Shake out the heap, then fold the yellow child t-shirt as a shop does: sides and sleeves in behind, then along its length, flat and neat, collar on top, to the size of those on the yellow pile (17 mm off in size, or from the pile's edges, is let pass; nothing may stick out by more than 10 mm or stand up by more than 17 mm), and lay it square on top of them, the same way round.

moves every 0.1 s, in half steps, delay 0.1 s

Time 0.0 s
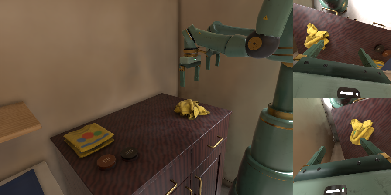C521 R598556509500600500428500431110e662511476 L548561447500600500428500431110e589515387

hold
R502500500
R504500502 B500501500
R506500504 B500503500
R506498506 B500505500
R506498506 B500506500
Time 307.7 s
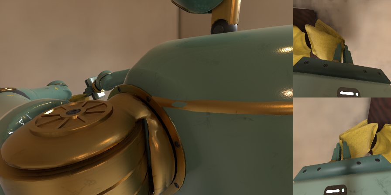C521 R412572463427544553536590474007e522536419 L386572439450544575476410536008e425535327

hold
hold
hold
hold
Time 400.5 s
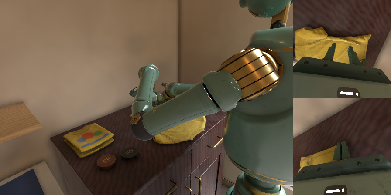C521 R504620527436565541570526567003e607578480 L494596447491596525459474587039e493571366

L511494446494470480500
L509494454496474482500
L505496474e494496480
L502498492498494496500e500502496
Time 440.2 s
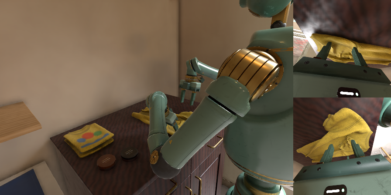C521 R552599475481597488567504426055e629572494 L524617438533587537429497571066e508591348

R531504525 L458444507485506524500
R531504525 L458444507483506524500
R533504523 L458444507483506524500
R531504521 L462446505485506524500
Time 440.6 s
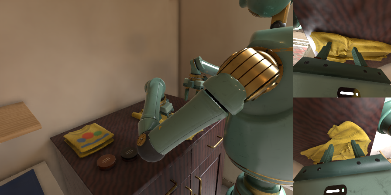C521 R559599481481598489569505427055e636571495 L516606439520594527433493574066e497580356

R520502514 L476466503490504516500
L490486500
hold
hold
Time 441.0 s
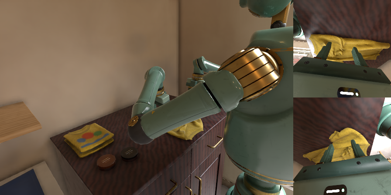C521 R563600484481598489569505427055e641571496 L511599439510598519436491576066e492571362

R502512498498500502473 L524512511502498496460e516520510
R504524496494500506500 L549524523504496492460e530534519
R506530494492500506500 L561530529504496490464
R504528494492500506500e517532478 L561528529504496490500
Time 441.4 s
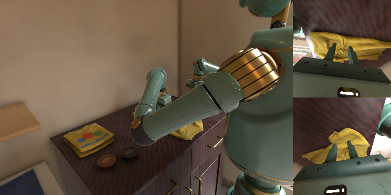C521 R563603484480597487569504427027e643573494 L515601442512597521435492575025e495574364

R504528494492500506500e515532476 L559530529504494490500
R504528494492500506500 L559530529506494490500
R504528494494500506500 L559528527506494490500
R504528492494500506500 L557528525504496490500
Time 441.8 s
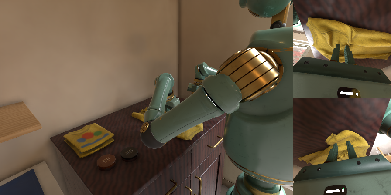C521 R564609483476595481569503427028e646579490 L527608448519595524432495573016e502581369

R502526494 L538526519504498494500
R500524496498500502500 L520526512
R498522496 L510524506
R498520496 L510524506e520516502
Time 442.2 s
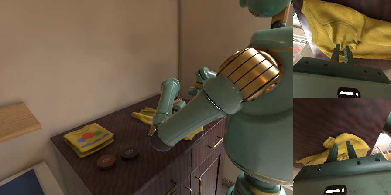C521 R564614482473594478569503427028e649583486 L536613452522594526430497571016e508586371

R498520498 L510524506e522516501
R498520498 L510524506
R498520496 L510524506
R498520496 L510524506
